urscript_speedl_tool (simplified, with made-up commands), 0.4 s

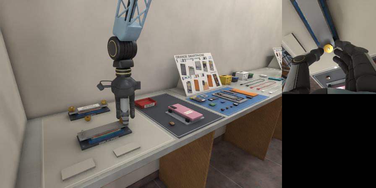R -68 300 566, 0 100 0, -10 0 100, 31, tips 0 -29 176, 30 26 178, 0 26 178, -30 25 178. Base. Camera 358, 0 33 94, 100 1 0

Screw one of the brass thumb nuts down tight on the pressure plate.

speedl(in_tool([0.012, 0.019, 0.000, 0.00, 0.01, -2.12]), a=5)
rq_move(203)
set_thumb([0.000, 0.000, 0.000])
set_index([0.000, 0.000, 0.000])
set_middle([0.000, 0.000, 0.000])
set_ring([0.000, 0.000, 0.000])
set_base([0.000, 0.000, 0.000])
